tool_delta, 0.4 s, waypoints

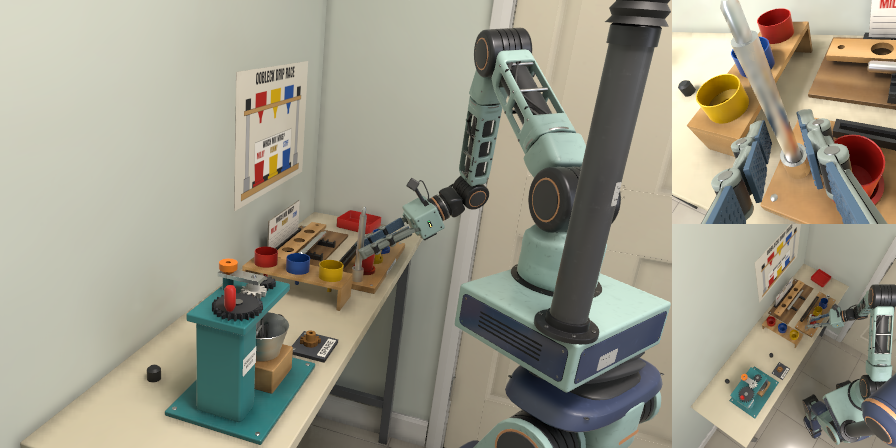R 111 528 1304, -85 51 -17, -20 -1 98, 28. Camera 621, 2 34 94, 100 -7 0

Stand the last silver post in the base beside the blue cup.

R500502475500500502500
